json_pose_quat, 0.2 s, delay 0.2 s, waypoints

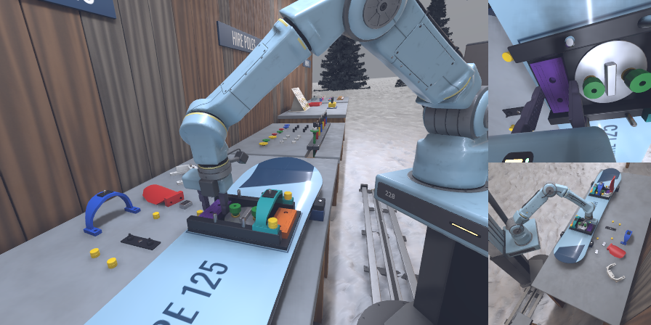R 639 -66 68, -10 -13 -99, -77 64 -1, 39. Base. Camera 715 425 325, -25 -92 -30, -96 28 -7
{"arm": {"position": [0.639, -0.066, 0.068], "rotation": [0.073, 0.421, -0.903, 0.039], "gripper": 0.039}, "base": [0.000, 0.000, 0.000]}

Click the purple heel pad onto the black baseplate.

{"arm": {"position": [0.640, -0.067, 0.056], "rotation": [0.079, 0.420, -0.903, 0.038], "gripper": 0.031}, "base": [0.000, 0.000, 0.001]}
